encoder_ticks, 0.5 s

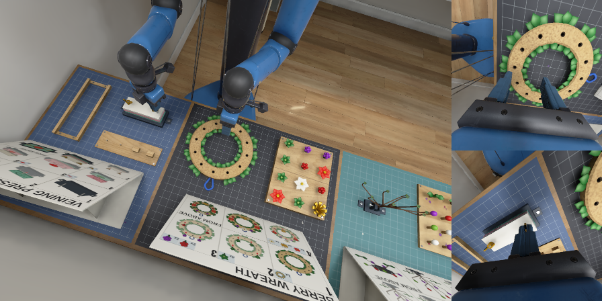R joints -23 8 103 0 -112 30, 445 -61 90, 0 0 -100, 12 99 0, 3. L joints -4 -8 123 0 -115 -73, 368 193 98, 0 0 -100, 98 22 0, 60. Torso joints 723. Base. Camera 693 300 758, -33 -9 -94, -50 86 9
1787,2140,3223,2049,779,2391,3,1998,1953,3448,2050,744,1219,60,723,0,0,2048

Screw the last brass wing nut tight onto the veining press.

1787,2139,3218,2049,785,2436,0,1998,1953,3448,2050,744,1219,60,723,0,0,2048
